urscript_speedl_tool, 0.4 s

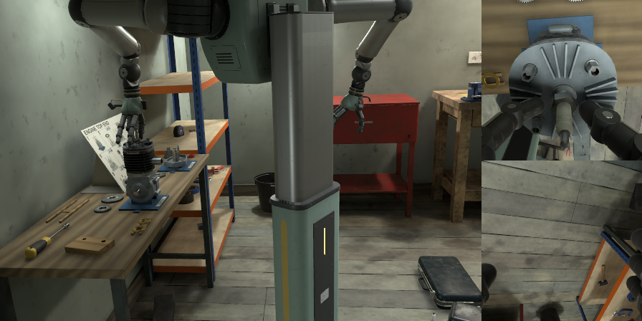R 419 394 1838, -23 96 13, -96 -21 -18, 117, tips 0 -68 145, 23 67 147, 0 67 147, -23 67 147. L -396 335 1591, 0 100 0, 26 0 96, 30, tips 0 25 145, 23 -95 136, 0 -23 147, -23 -96 135. Base. Camera 596, -1 27 96, 100 5 0

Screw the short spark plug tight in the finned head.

speedl(in_tool([0.000, 0.000, 0.000, 0.00, 0.00, 0.00]), a=5) # right
rq_move(17) # right
set_thumb([0.000, 0.000, 0.000]) # right
set_index([0.000, 0.000, 0.000]) # right
set_middle([0.000, 0.000, 0.000]) # right
set_ring([0.000, 0.000, 0.000]) # right
speedl(in_tool([0.001, 0.001, -0.001, 0.01, -0.01, -2.14]), a=5) # left
rq_move(194) # left
set_thumb([0.000, 0.000, 0.000]) # left
set_index([0.000, -0.007, -0.006]) # left
set_middle([0.000, 0.000, 0.000]) # left
set_ring([0.000, -0.006, -0.005]) # left
set_base([0.000, 0.000, 0.000])
